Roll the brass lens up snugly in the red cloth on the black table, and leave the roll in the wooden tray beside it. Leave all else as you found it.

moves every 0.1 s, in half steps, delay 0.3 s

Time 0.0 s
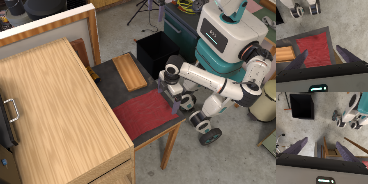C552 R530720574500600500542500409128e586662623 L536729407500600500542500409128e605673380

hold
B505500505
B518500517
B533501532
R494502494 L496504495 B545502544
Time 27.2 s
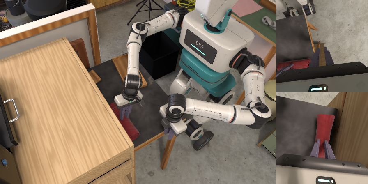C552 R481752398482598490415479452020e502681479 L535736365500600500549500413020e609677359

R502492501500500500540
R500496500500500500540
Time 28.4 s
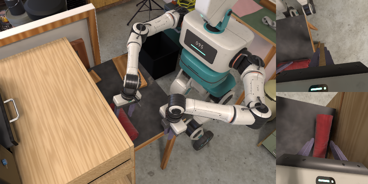C552 R481751398482598490415479452072e502680479 L535736365500600500549500413020e609677359

R497534498
R495530497
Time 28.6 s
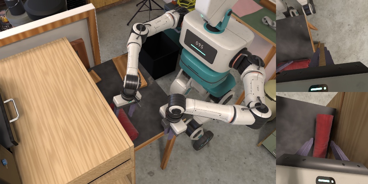C552 R481753398482598490415479452079e502682479 L535736365500600500549500413020e609677359

R496524500
R498514499
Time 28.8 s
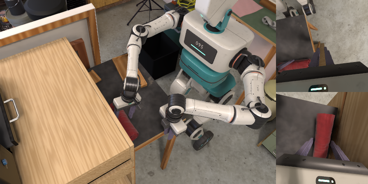C552 R480757398482598490415479452079e502684479 L535736365500600500549500413020e609677359

hold
hold
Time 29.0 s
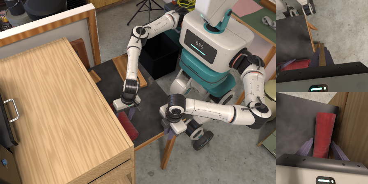C552 R480760398482598490415479452079e502686478 L535736365500600500549500413020e609677359

R500500500500500500460
R500500500500500500460
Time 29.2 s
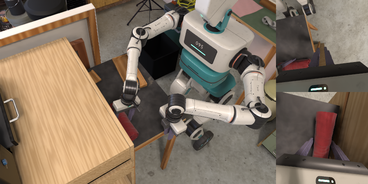C552 R480761398482598490415479452079e502686478 L535736365500600500549500413020e609677359

R500500500500500500460
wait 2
R502500501500500500465
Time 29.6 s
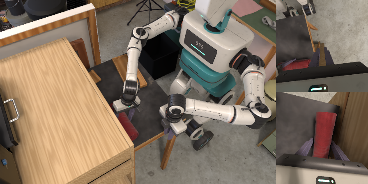C552 R480761398482598490415479452079e502686478 L535736365500600500549500413020e609677359

hold
hold
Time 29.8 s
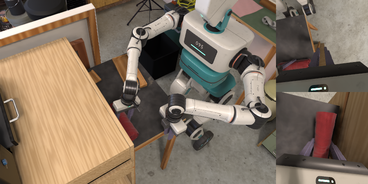C552 R480761398481598490415479452054e502686478 L535736365500600500549500413020e609677359

R500496500
R507480504
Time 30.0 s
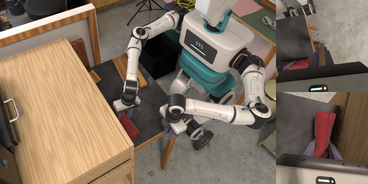C552 R480761398481598490415479452050e502686478 L535736365500600500549500413020e609677359

R514458508
R520430522
R524418538
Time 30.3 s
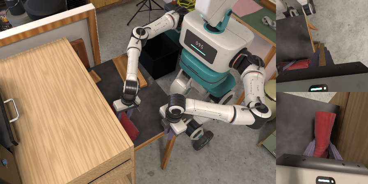C552 R480759398482598490415479452050e502685479 L535736365500600500549500413020e609677359

R515434563502502492500
R503462586507504485500
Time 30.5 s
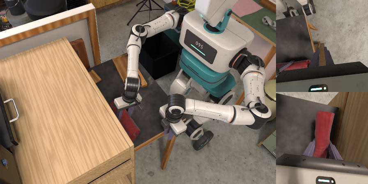C552 R482752400481598490415479452050e500680482 L535736365500600500549500413020e609677359

R494484602508504484500
R489494609508504484500
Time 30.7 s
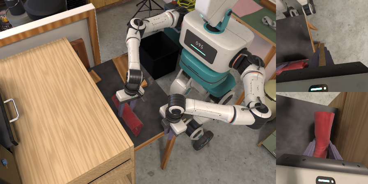C552 R484746404482598490415479452050e499677484 L535736365500600500549500413020e609677359

R487498612509504485500
R487498612509504485500e476498589
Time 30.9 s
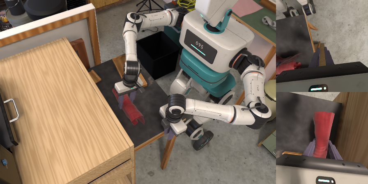C552 R484743418489599493413487453050e492674497 L535736365500600500549500413020e610677359

R487500612508504484500e481500587
R487498612508504484500e488504589
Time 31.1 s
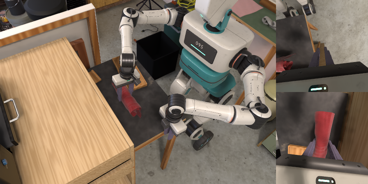C552 R483742427493600495411492454050e490674503 L535736365500600500549500413020e610677359

R487498612509502485500e494506583
R487498609509502485500
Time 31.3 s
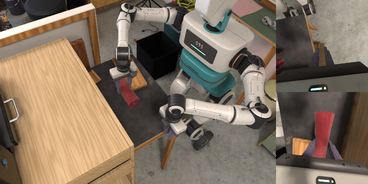C552 R481742442500600499410500456050e486674518 L535736365500600500549500413020e610677359

R488498610509504485500
R488498608509504485500
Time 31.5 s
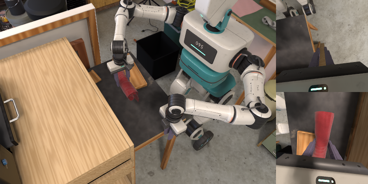C552 R480742452505600501410505457050e486675523 L535736365500600500549500413020e610678359

R491502591507504485500
R495510572507504488500
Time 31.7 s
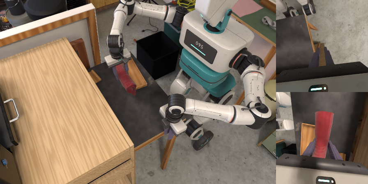C552 R478743467512599505410513458050e486677537 L535736365500600500549500413020e610678359

R504532547
R512550526
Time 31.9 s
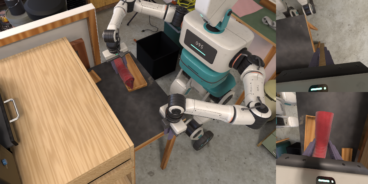C552 R477743478518598507410519460050e487678545 L535735365500600500549500413020e610677359

R523550516
R529540513
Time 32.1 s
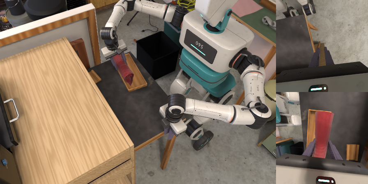C552 R477746484520598509411522461050e487680549 L535736365500600500549500413020e610677359

R535528515e506504520
R537520516
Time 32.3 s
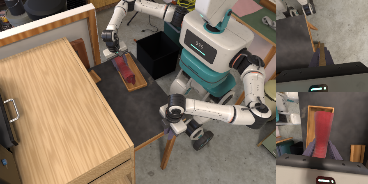C552 R479752486520598510411522461050e488683551 L535736365500600500549500413020e610677359

R534514514
R532510513
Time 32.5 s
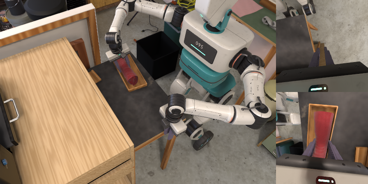C552 R483756487520598510411522461050e488683553 L535736365500600500549500413020e610677359

R524508510
R517506506
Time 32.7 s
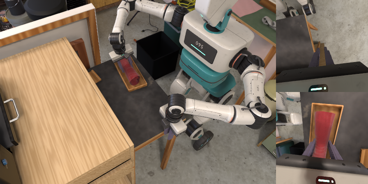C552 R486757489520598509410522461050e489683555 L535736365500600500549500413020e609677359

R510502504
hold
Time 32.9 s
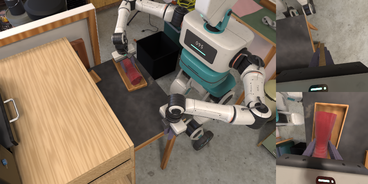C552 R489759490520598509410522461050e489684557 L535736365500600500549500413020e609677359

hold
hold
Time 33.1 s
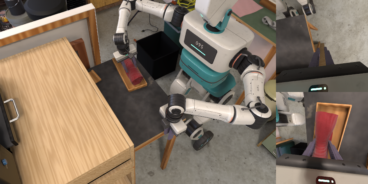C552 R491759491520598509410522461050e490685558 L535736365500600500549500413020e609677359

R500502500500500500512
hold
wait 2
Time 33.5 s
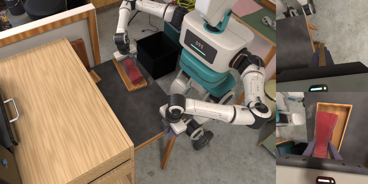C552 R491759491520598509411522461050e490685558 L535736365500600500549500413020e609677359

R497490501
R494472499
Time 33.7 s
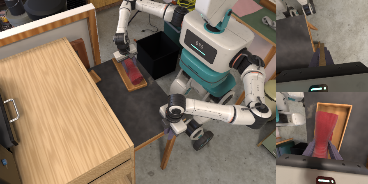C552 R491759491520598509410522461062e490685558 L535736365500600500549500413020e610677359

R492450498500500500503
R493428496
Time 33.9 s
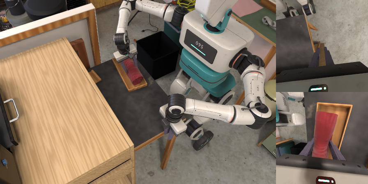C552 R491759491520598509411522461062e490685558 L535736365500600500549500413020e610677359

R500416500500500500517
R512414507e507470507
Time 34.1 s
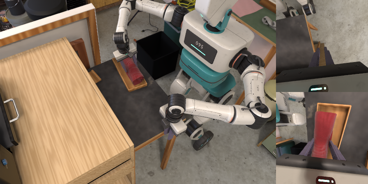C552 R490755490520598509410522461065e490683558 L535736365500600500549500413020e610677359

R516426512500500500507e510470511
R514448511e506484506
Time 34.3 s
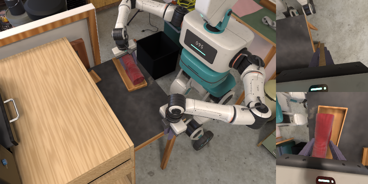C552 R490746490520598509410522461075e490681558 L535736365500600500549500413020e610677359

R509470505e502492501
R503490502
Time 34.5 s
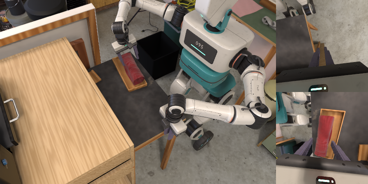C552 R491737491520598509410521461089e492677559 L535736365500600500549500413020e609678359

hold
hold
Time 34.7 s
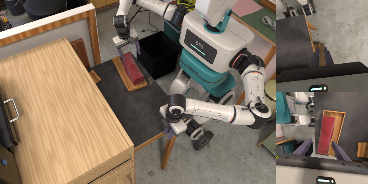C552 R493732492520598509410521461089e492676560 L535735365500600500549500413020e609677359

R500500500
hold
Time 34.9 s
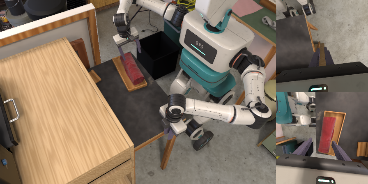C552 R493731492520598509410522461089e492676560 L535736365500600500549500413020e610677359

hold
hold
